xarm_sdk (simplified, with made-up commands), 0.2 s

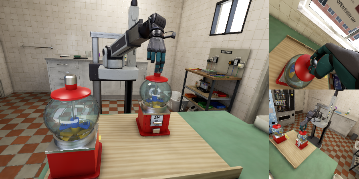R 679 187 310, 0 1 -100, 98 -21 0, 23, tips 15 28 121, 25 65 123, 5 67 123, -8 30 75, -17 31 67. Base. Camera 1234 -17 401, -93 17 -32, 16 98 6
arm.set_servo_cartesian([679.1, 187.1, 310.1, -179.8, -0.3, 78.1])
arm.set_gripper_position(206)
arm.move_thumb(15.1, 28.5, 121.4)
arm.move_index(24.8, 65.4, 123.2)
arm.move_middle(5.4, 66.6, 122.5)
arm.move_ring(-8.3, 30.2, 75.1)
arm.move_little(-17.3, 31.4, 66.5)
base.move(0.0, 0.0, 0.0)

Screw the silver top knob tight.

arm.set_servo_cartesian([678.6, 187.4, 310.1, -179.8, -0.2, 66.6])
arm.set_gripper_position(63)
arm.move_thumb(19.3, 61.4, 106.3)
arm.move_index(21.3, 44.6, 117.2)
arm.move_middle(5.2, 50.1, 115.7)
arm.move_ring(-8.3, 29.1, 71.1)
arm.move_little(-16.3, 31.4, 62.5)
